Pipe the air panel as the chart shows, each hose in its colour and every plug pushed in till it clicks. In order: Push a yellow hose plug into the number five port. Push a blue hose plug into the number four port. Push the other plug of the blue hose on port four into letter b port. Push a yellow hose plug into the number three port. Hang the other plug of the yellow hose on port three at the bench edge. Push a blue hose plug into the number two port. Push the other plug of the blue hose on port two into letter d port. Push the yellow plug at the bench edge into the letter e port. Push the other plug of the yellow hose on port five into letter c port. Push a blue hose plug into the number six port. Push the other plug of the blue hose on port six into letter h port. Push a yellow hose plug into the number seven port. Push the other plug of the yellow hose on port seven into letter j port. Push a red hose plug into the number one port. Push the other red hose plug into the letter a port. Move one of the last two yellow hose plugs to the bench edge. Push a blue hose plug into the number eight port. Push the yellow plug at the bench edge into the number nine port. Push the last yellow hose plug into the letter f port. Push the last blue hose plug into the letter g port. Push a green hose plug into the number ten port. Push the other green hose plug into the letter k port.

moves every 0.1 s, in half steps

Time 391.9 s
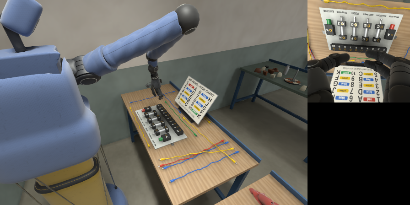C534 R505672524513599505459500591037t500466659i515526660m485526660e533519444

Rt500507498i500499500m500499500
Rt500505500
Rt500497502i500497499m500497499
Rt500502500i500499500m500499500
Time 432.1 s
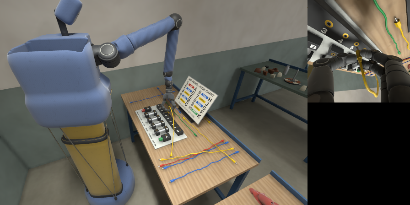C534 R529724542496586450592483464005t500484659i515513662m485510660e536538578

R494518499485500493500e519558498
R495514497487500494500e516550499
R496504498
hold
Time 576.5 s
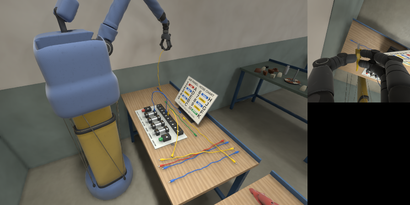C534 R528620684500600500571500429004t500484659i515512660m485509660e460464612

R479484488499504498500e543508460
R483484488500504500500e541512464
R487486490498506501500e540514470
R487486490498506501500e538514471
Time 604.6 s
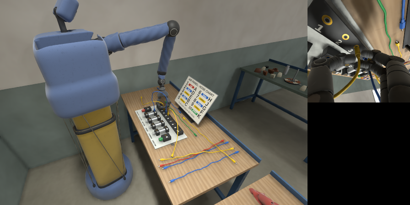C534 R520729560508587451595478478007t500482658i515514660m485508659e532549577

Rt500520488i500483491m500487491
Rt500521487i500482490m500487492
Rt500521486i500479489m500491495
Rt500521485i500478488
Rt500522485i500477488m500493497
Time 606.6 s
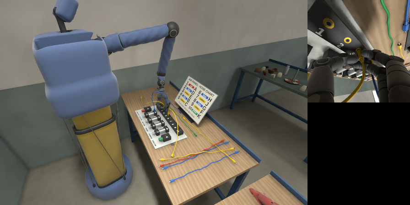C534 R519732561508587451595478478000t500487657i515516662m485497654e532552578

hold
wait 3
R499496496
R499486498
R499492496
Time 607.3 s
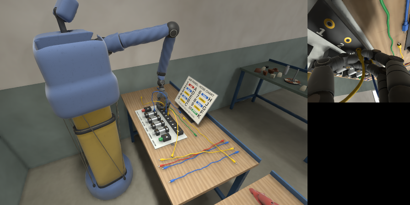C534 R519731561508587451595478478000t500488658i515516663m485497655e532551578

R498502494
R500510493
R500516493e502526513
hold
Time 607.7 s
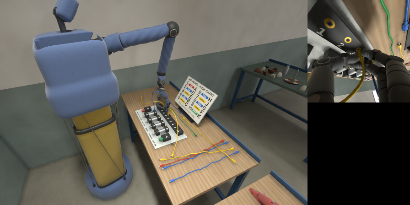C534 R519731561508587451595478478000t500488657i515516663m485497655e532552579

hold
hold
hold
hold
hold
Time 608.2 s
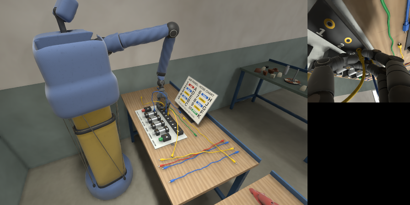C534 R519732561508587451595478478000t500488657i515516663m485497655e532552578

R499496496
R499486498
R498492497
R498502497
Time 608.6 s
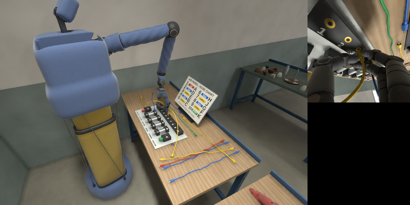C534 R519731561508587451595478477000t500488658i515516663m485497655e532551578

R498512494
R498516494
R501514494
R504512495
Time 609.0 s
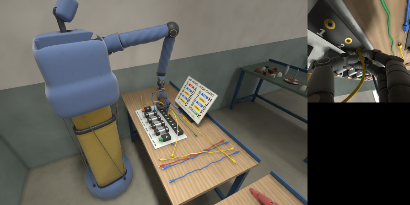C534 R519732561508587451595478477000t500488657i515516663m485497655e532552580

R502512496e503516508
R500510497e502520509
R498510497
hold
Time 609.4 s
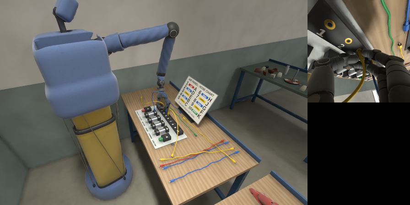C534 R519732561509587451595478477000t500489657i515516663m485497655e532553579

R496510495
R497510492
R498510491
R500510490
R501510492
R502510493
hold
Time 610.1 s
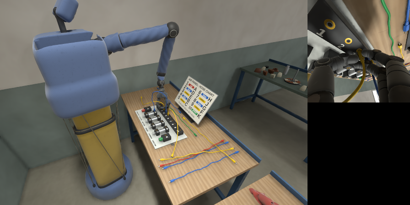C534 R519732561509587451595478478000t500489657i515516663m485497655e532552579

R501510494
hold
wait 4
R499494498
R498484501e499498498
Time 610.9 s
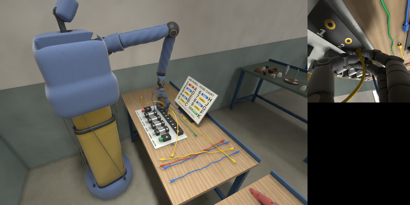C534 R519731562508587451595478477000t500489658i515516663m485497655e532552579

R497490500
R496502495
R496512495
R498516494
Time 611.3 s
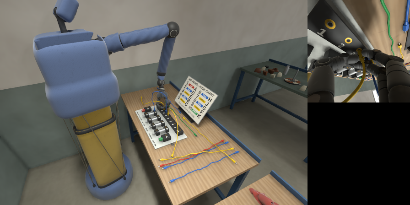C534 R519731561508587451595478477000t500489657i515517663m485497655e532552579

R499516496
R502512496
R502510499
R499508498
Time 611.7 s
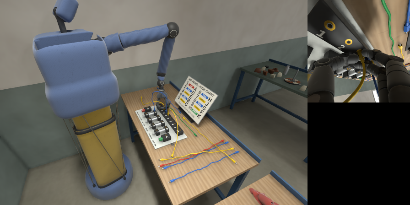C534 R519733562508587451595478477000t500489657i515516663m485497655e532553580

R496506498
R495504496
hold
R495504494
R497504492
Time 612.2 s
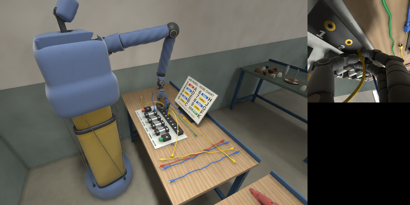C534 R519733561509587451595478477000t500489657i515517663m485497655e532553580

R498504491
R500504493e502512503
R502504493e502512503
R501504494e502510506
R499504496e500512510
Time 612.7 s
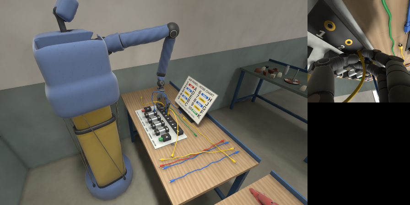C534 R519733561508587451595478477000t500489657i515516663m485497655e532553580

hold
hold
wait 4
R498500497
R496496498
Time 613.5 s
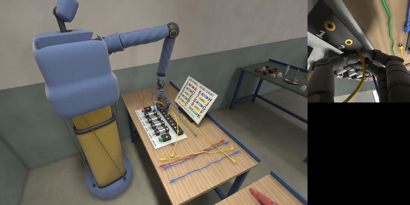C534 R519733562508587451595478477000t500489657i515516663m485497655e532553580

R494494499
R494492499
Rt500520486i500473484
R496494498
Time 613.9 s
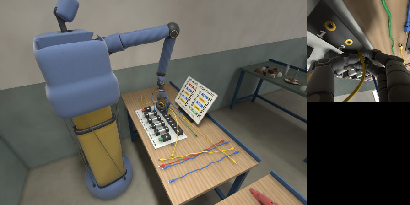C534 R519733562508587451595478477000t500489658i515517664m485497656e532553580

R496500498
R496506495
R498508497
hold
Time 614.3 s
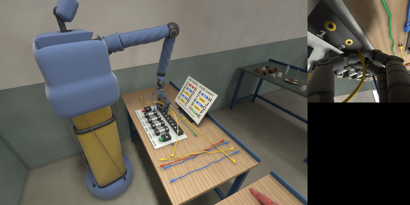C534 R519733562509587451595478477000t500489658i515517664m485497655e532553580

hold
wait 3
Rt500517488i500476486m500494496
Rt500505495i500488491m500507501
Rt500490501i500503495m500520504
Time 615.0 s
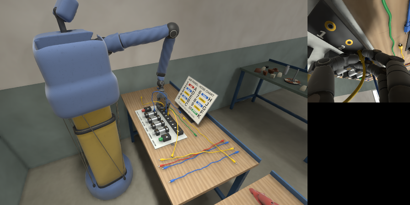C534 R519733562509587451595478477000t500489657i515517662m485500655e532553580

Rt500484503i500508497m500526505
Rt500483504i500509498m500526505
Rt500491501i500508500m500520503
Rt500494502i500503500m500506501
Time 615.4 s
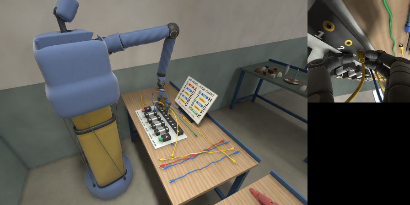C534 R519734561508587451595478477029t500475658i515526660m485528660e532554581

Rt500495502i500500501m500499500
Rt500496502
hold
Ri500499500
Rt500497502m500499500
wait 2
R498494507
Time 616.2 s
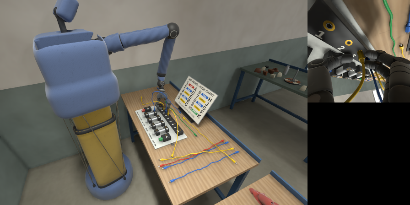C534 R519734561508587451595479477029t500474658i515525660m485525660e532554581

R500482517t500496502
R504464529e498484494
R506444538t500501500e497470482
R505422536502500499500t500503499e494448465
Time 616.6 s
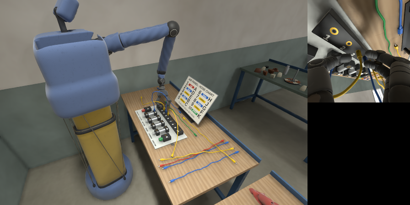C534 R520727567508587451595478477032t500471660i515525660m485525660e532549578

R504402532507500500500e489426438
R505394524514500502500e481412414
R504400512521500504500e469394418
R501408504526500505500e454380442
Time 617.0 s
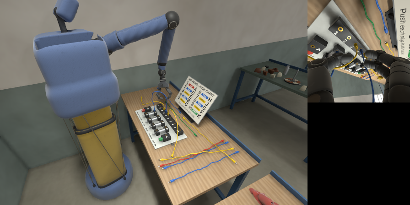C534 R522708572507591459595482476029t500473659i515525660m485525660e527530562

R498404501532502506500e437360450
R498398501535502506500e423352447
R499396498538500507500e413356450
R498398497538500507500e408368464
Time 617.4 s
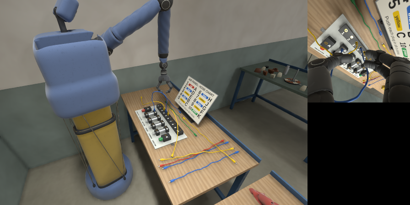C534 R522688573504598480596491473029t500473659i515525660m485525660e512500552

R498408494532500506500e414388502
R498426494524500505500e428412547
R499440498515500504500e442434576
R498450501510502503500e452452573
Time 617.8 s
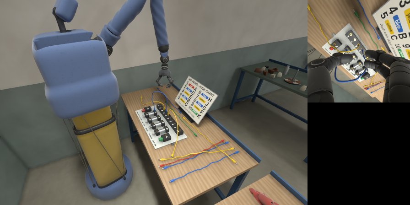C534 R522672572501600497596498472029t500473659i515525660m485525660e495479559

R497456500507502502500e463466560
R496470498e479482538
Re496496515
R496494498
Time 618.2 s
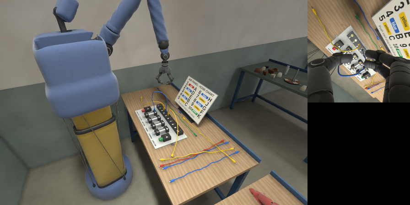C534 R522666572500600499596500471029t500473659i515525660m485525660e489473567

hold
hold
B499502500
B497508500
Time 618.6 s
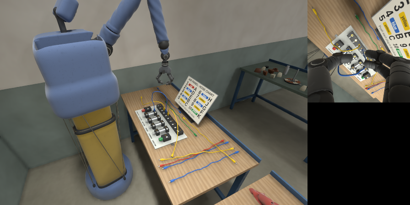C534 R522666572500600500596500471029t500473659i515525660m485525660e489473567

B494517500
R494496495 B491526500
B488533500
B486540500
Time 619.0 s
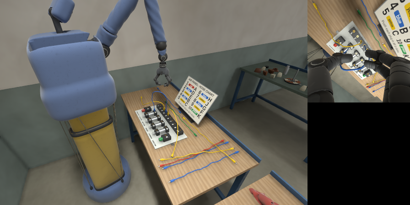C534 R515666564500600499596500471029t500473659i515525660m485525660e482473558

B484547500
B481553500
B479559500
B478563500
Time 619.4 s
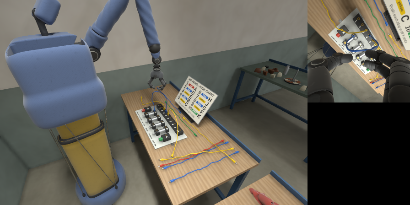C534 R502667546500600499596500471029t500473659i515525660m485525660e469473540

B477566500
R497496500 B475569500
B475570500
B475570500
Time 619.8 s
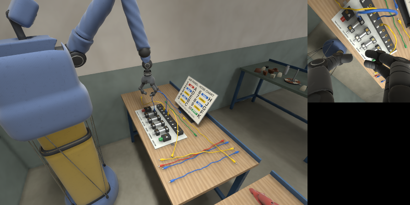C534 R483666522500600500596500471029t500473659i515525660m485525660e451473517

B476569500
B476567500
B478564500
B479560500
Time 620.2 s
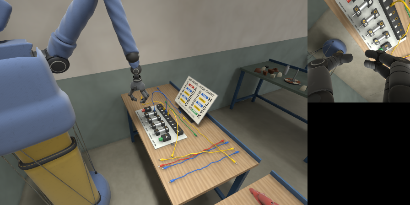C534 R466666498500600500596500471029t500473659i515525660m485525660e433473493

B481555500
B482549500
B485543500
B487535500
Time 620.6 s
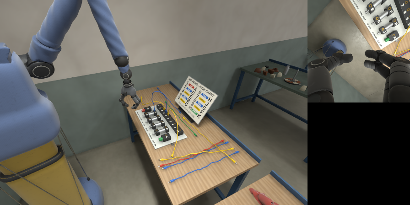C534 R452666481500600500596500471029t500473659i515525660m485525660e420474476

B490528500
B493520500
B496511500
hold
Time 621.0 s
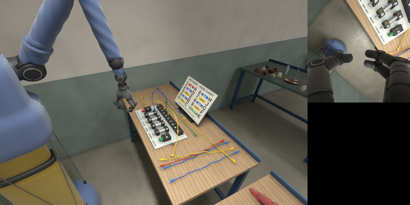C534 R446666473500600500596500471029t500473659i515525660m485525660e414474469

hold
hold
hold
hold
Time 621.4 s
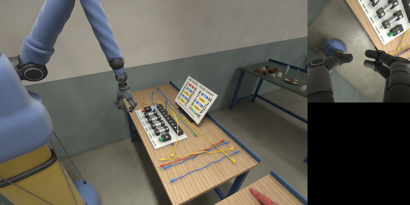C534 R447667474499600500596500471029t500473659i515525660m485525660e414473468

hold
hold
hold
hold
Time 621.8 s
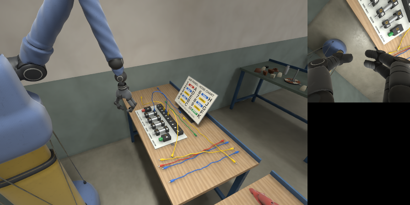C534 R446666473500600500596500471029t500473659i515525660m485525660e414473468

R499490518500504500500e497500540
R499482536500512500500e486494578
R500482560499526498500e480500607
R500488577499540498500e480508620
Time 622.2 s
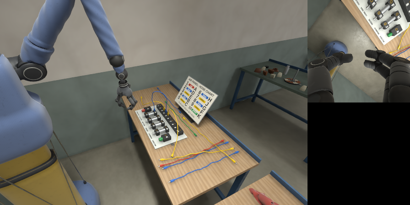C534 R447664480500600499593500463029t500473659i515525660m485525660e410472481

R501494584502552499500e486514605
R502498583502558499500e495512564
R505500584502564499500
R505500586502572499500
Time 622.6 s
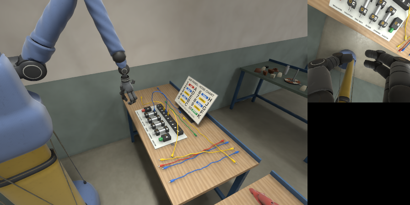C534 R448664498500600499570499429029t500473659i515525660m485525660e407473496

R504500589502580499500
R507502592503584498500
R504504592502586499500
R504506589502588499500
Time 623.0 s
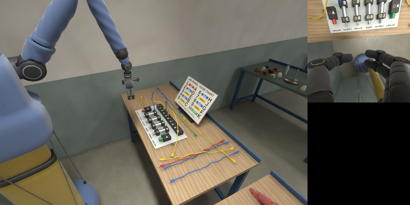C534 R449664515500600499526500403029t500473659i515525660m485525660e409475497

R505506586502588499500
R502504583502590499500
R503504580500590497500
R503506580500592497500
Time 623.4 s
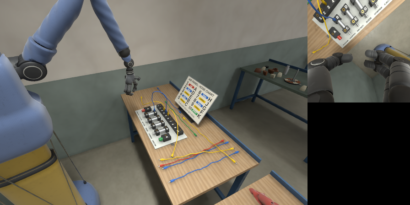C534 R450666535500600499455499411029t500473659i515525660m485525660e414480497

R504506582502594499500
R504506582502596499500
R504506582500596497500
R503506580500596497500
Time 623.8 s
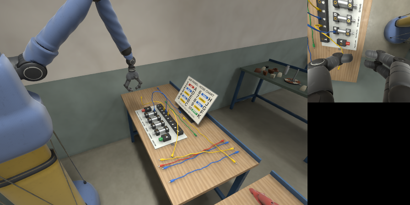C534 R452668550500600500413499451029t500473659i515525660m485525660e422487497

R503506580502596499500
R503508580502594499500
R504508582500594497500
R504508582500594497500
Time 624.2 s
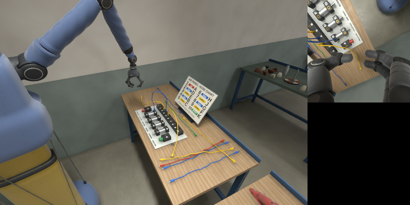C534 R452670568499600500402500518029t500473659i515525660m485525660e429498499

R502508583502596499500
R502508583502596499500
R503508585500594497500
R505508586500594497500
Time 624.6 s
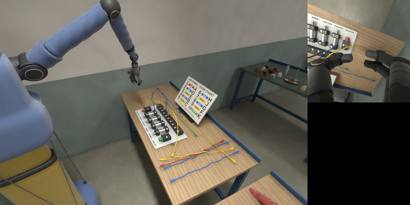C534 R454672588500600500442500582029t500473659i515525660m485525660e436511504

R504510589502594499500
R503510590502592499500
R504510592500590497500
R503510595500586497500
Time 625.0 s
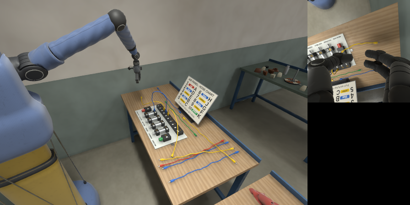C534 R455674604499600500498500600029t500473659i515525660m485525660e441527513

R504512599500584497500
R505514604500582497500
R505516604502576496500
R503514595502564496500
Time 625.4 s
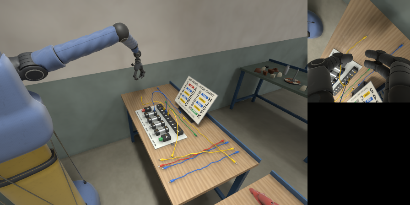C534 R456678629499600499560501580029t500473659i515525660m485525660e440547527

R501512579502548499500
R503512558502528499500
R503510538500514497500
R500504517
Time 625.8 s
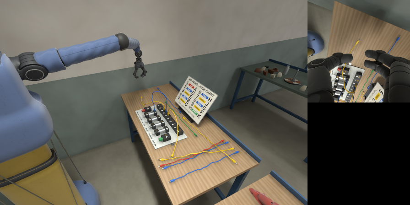C534 R457681643499600499578501562029t500473659i515525660m485525660e437563538

hold
hold
hold
R498496497
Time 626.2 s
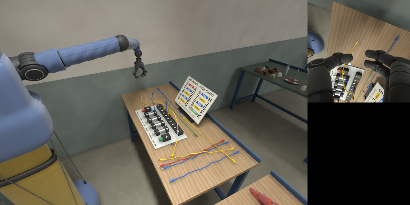C534 R457681643500600499578501562029t500473659i515525660m485525660e437565539

R492498506502498499500 B498500498
R479498516 B496500496
R473496520500498500500 B494501494
R470494523500496500500 B493501493
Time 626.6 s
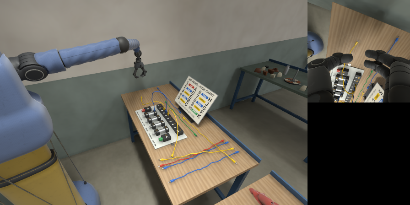C534 R457682644500600500578500562029t500473659i515525660m485525660e437569539

R473496518 B493500493
R483496508
R493496501
hold
